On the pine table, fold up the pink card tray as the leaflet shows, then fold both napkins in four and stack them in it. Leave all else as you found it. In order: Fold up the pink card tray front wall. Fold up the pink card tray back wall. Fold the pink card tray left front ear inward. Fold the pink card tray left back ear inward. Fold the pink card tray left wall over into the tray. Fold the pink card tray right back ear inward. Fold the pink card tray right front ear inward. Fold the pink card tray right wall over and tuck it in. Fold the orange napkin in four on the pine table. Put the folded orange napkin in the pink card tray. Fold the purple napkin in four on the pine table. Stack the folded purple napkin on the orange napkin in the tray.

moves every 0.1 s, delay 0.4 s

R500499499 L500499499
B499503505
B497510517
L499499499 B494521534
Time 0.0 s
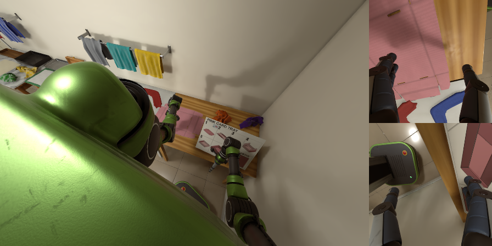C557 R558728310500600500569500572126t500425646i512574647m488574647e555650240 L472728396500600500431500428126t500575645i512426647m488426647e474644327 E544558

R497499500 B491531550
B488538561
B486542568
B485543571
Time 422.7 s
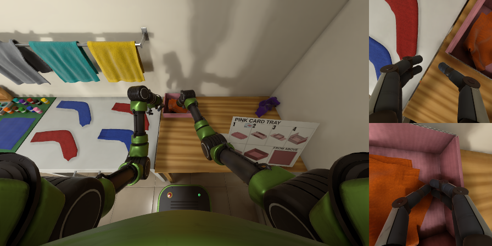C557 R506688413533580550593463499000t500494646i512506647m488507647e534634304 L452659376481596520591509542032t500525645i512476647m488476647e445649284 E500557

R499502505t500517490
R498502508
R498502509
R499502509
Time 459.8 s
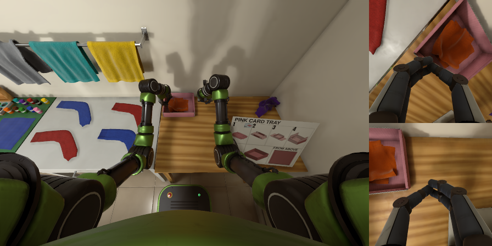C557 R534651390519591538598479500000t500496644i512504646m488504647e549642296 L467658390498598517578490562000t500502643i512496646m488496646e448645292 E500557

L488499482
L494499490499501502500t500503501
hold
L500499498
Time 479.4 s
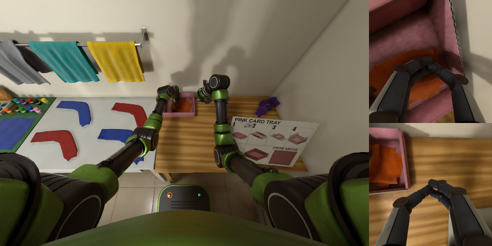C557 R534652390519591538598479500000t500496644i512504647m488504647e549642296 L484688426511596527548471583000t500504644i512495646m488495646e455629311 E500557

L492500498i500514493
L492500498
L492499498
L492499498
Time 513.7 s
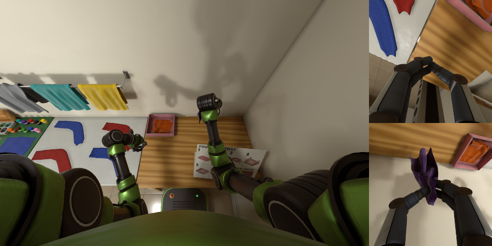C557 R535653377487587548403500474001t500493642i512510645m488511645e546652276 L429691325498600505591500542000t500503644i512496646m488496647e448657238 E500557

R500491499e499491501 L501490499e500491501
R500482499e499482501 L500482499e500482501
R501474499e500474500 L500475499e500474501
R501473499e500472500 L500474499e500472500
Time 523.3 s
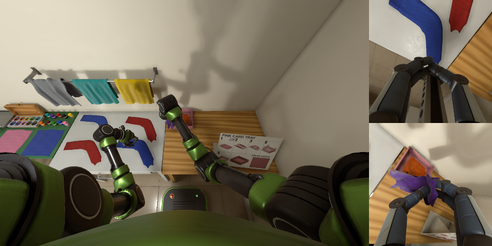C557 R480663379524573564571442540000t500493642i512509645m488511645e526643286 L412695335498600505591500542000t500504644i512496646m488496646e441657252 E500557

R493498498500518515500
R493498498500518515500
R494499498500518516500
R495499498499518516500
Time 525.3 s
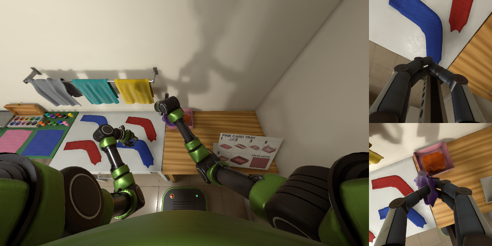C557 R472662378512588545597500474000t500493642i512509645m488510645e529646283 L412695335498600505591500542000t500504644i512496646m488496646e441657252 E500557

hold
hold
hold
hold
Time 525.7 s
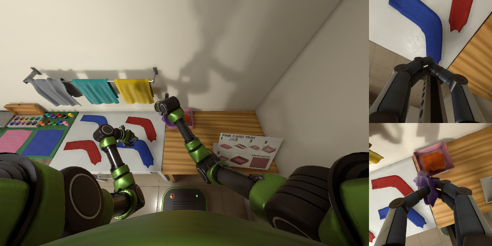C557 R472662378512588545597500474000t500493642i512509645m488510645e529646282 L413695335498600505591500542000t500504644i512496646m488496646e441657252 E500557

R502507499498502501500
R502516499496504502500
R502525499494506503500
R502529498493507503500
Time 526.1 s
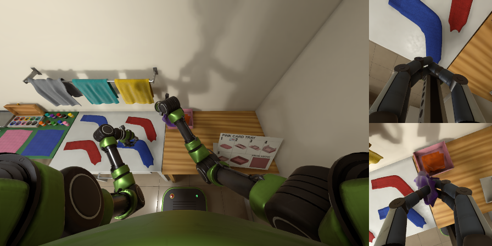C557 R473662378512588545597500474000t500493642i512509645m488510645e529646282 L413695335498600505591500542000t500504644i512496646m488496646e441657252 E500557

R502532498493508503500
R502534497492508503500
R503536496492508504500
R504537495491509504500
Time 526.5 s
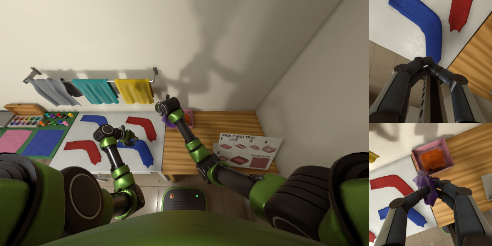C557 R473668378512590541595500470000t500493642i512509645m488510645e530646283 L413695335498600505591500542000t500504644i512496646m488496646e441657252 E500557

R504539495491510504500
R505539494490510504500
R507540491491510505500
R510540488492510505500
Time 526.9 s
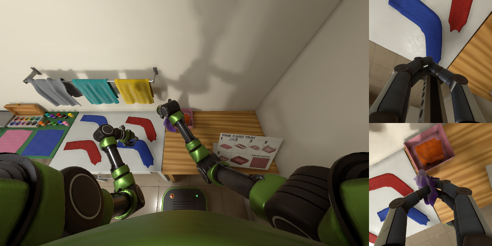C557 R473677377513594533593500463000t500493642i512509645m488510645e530646283 L413695335498600505591500542000t500504644i512496646m488496646e441657252 E500557

R515541482493510505500
R520541479493510505500
R524540474493510505500
R527539472493510505500
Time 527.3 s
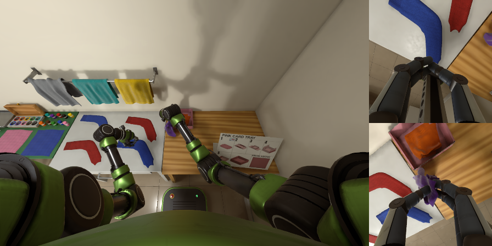C557 R474692375511597520588500452000t500493642i512509645m488510645e531646282 L413695335498600505591500542000t500504644i512496646m488496646e441657252 E500557

R528537471494510505500
R529536471495509504500
R529534470496507503500
R529532469497505502500
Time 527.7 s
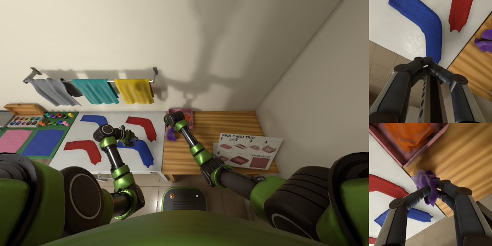C557 R480705368507599511582500442000t500493642i512509645m488510645e536650277 L413695335498600505591500542000t500504644i512496646m488496646e441657252 E500557

R530531468497504502500
R531530467497504502500
R532528467498504502500
R532527466498504502500
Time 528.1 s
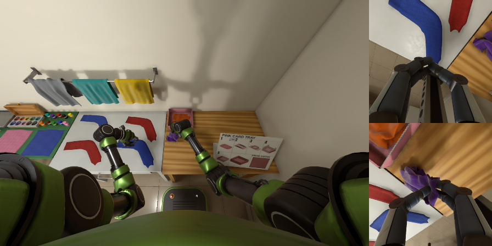C557 R489717359504600505576500435000t500493642i512509645m488510645e543654268 L413695335498600505591500542000t500504644i512496646m488496646e441657252 E500557

R531525467498503502500
R531523467498503502500
R530522468
R529521469
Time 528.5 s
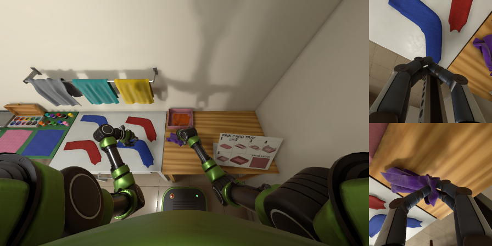C557 R498726349502600502573500432000t500493642i512509645m488510645e549656258 L413695335498600505591500542000t500504644i512496646m488496646e441657252 E500557

R528520470
R527518470
R526516472
R524515473
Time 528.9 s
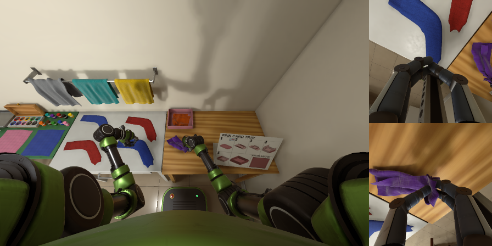C557 R508734339500600500571500430000t500493642i512509645m488510645e554657248 L413695335498600505591500542000t500504644i512496646m488496646e441657252 E500557

R523513475
R521512476
R519511478
R517509481
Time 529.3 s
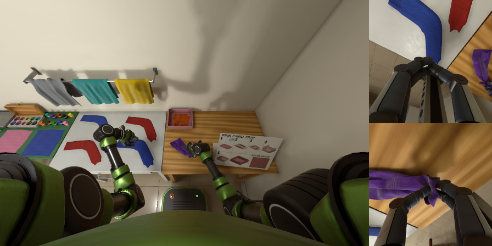C557 R516740330500600500571500430000t500493642i512509645m488510645e557657240 L413695335498600505591500542000t500504644i512496646m488496646e441657252 E500557

R512506487
hold
hold
hold
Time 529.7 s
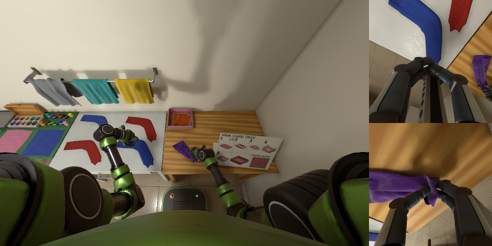C557 R522743324500600500571500429000t500493642i512509645m488510645e559656234 L413695335498600505591500542000t500504644i512496646m488496646e441657252 E500557

hold
hold
hold
R500500499
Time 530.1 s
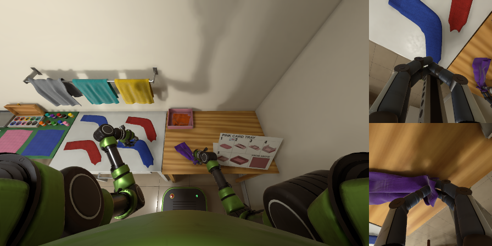C557 R525745321500600500571500429000t500493642i512509645m488510645e559656231 L413695335498600505591500542000t500504644i512496646m488496646e441657252 E500557

R499500499
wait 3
R503503496
R506505493
R508508491
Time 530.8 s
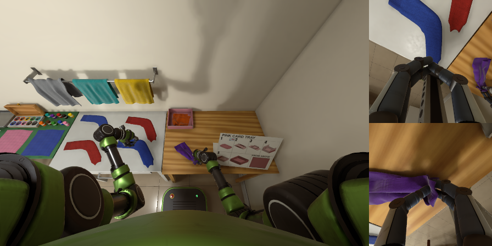C557 R525745321500600500571500429000t500493642i512509645m488510645e559656232 L413695335498600505591500542000t500504644i512496646m488496646e441657252 E500557

R509508491t500512494i500489495m500488495
R507506492t500509496i500492497m500491496
R505503494t500508497i500493497m500492497
R503501496t500504499i500496499m500495498
R502500497t500495502i500503501m500502500
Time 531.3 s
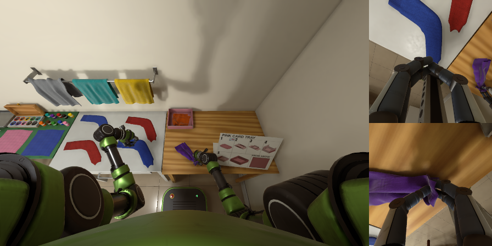C557 R526747319500600500571500430000t500493642i512509645m488510645e559656230 L413695335498600505591500542000t500504644i512496646m488496646e441657252 E500557

Rt500487503i500510501m500509501
R502499498t500489503i500507501m500506501
R502499498t500485502i500512501m500512501
Rt500495500i500504500m500504500
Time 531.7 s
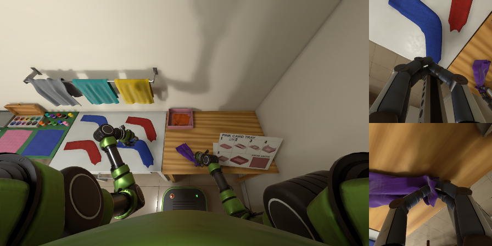C557 R528748318500600500571500429001t500492643i512510645m488511646e559656229 L413695335498600505591500542000t500504644i512496646m488496646e441657252 E500557

R501499498t500490500i500510500m500510500
R501499498t500497500i500504500m500503500
R502499497t500491500i500510500m500510500
R502497498t500497500i500504500m500504500
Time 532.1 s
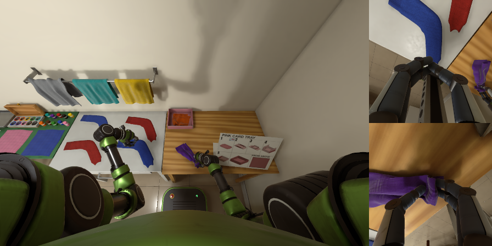C557 R528748317500600500571500429024t500478646i512520647m488520647e559655228 L413695335498600505591500542000t500504644i512496646m488496646e441657252 E500557

R501490498t500493500i500507500m500507500
R500481500t500497500i500503500
R499475500t500496500i500504500m500505500
R498472500t500497500i500504500
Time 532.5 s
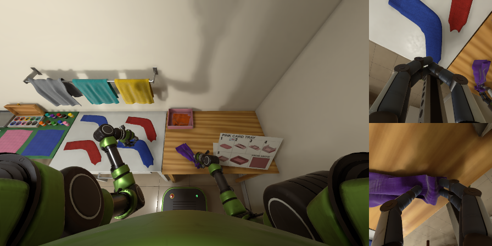C557 R528748317500600500571500429039t500471646i512527647m488527647e559655228 L413695335498600505591500542000t500504644i512496646m488496646e441657252 E500557

R498471500t500497500i500503500
R498472501
R499480501m500501500
hold
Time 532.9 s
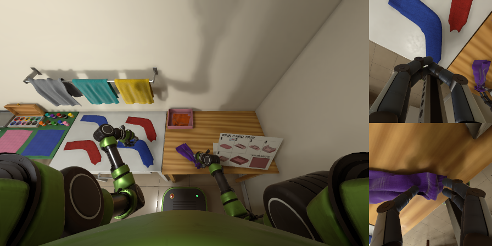C557 R528742317500600500571500429048t500467646i512532647m488532647e560655226 L413695335498600505591500542000t500504644i512496646m488496646e441657252 E500557

R500495499
hold
hold
hold
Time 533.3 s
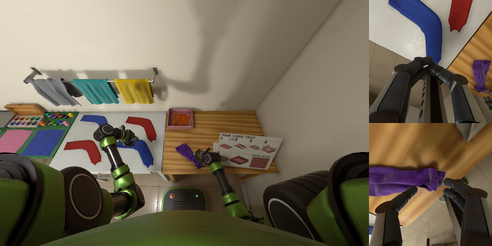C557 R528735317500600500571500429052t500465646i512534646m488534647e560654224 L413695335498600505591500542000t500504644i512496646m488496646e441657252 E500557

R500499500500496500500 L508503501500499500500t500501500m500501500
R499498501500491500500t500501500i500499500m500499500 L517506503t500503501i500498500m500498501
R499497502500486500500 L526510505499498499500t500509501i500494500m500494500
R499496502500482500500 L532512506t500508501m500495500
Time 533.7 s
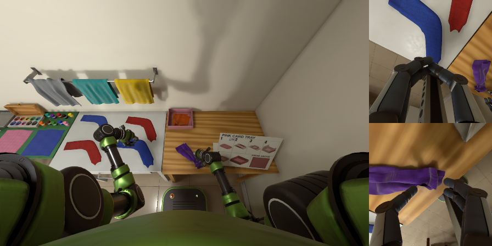C557 R528734317500600500571500429052t500465646i512534646m488534647e560654224 L413695335498600505591500542000t500504644i512496646m488496646e441657252 E500557

R498495503500479501500 L536514508499498499500t500509500i500492500m500492500
R498495503500478501500 L539516508499498499500t500505500i500495500m500495500
R498496502500480500500 L542518509499497499500t500505500i500494500m500494500
R498497501500482500500t500501500m500499500 L545519510499497499500t500505500i500495500m500494500
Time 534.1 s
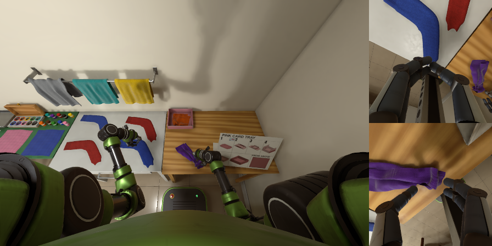C557 R527733318500600500579500439051t500465646i512533646m488533647e560655226 L419698337498600504590500543001t500510645i512492646m488492646e442657251 E500557

R498497501500485500500 L547520510499497499500i500495500
R499498501500486500500 L549520511499497499500t500504500i500495500m500495500
R499498501500486500500 L550521511499497499500
R499499501500486500500t500501500m500499500 L551522512499497499500t500503500i500496500m500496500
